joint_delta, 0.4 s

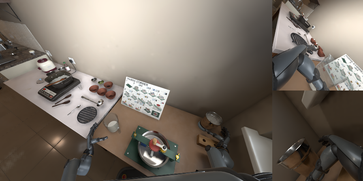R joints -22 17 20 72 44 17 65, 358 -638 84, 96 -1 -29, -1 -100 0, 96, tips 17 -23 117, 30 116 117, 6 118 118, -19 117 115. L joints -29 5 10 86 139 -40 -46, 410 239 96, 68 -73 -4, -73 -68 2, 96, tips 17 26 116, 30 -119 116, 6 -120 117, -19 -119 114. Torso joints 808. Base. Head -4 46. Camera 130 -6 804, 69 -5 -72, -7 -100 0

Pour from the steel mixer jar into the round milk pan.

R576487515451499485462500t500499500i500500500m500499500r500501500 Lt500500500i500501501m500500500r500501500 B500500500
